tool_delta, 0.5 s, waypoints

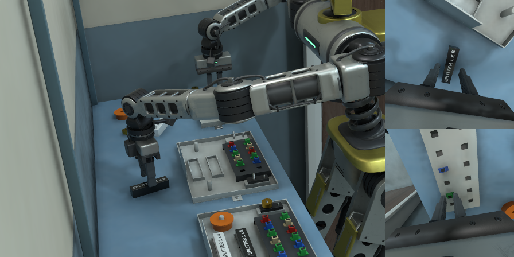R -8 848 1903, 0 100 0, -99 0 -16, 18. L -198 853 1410, 0 100 0, 39 0 -92, 46. Base. Camera 897, -4 46 89, 100 10 0

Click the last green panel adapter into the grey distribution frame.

R499500519500499500500 L500500501 B500500500
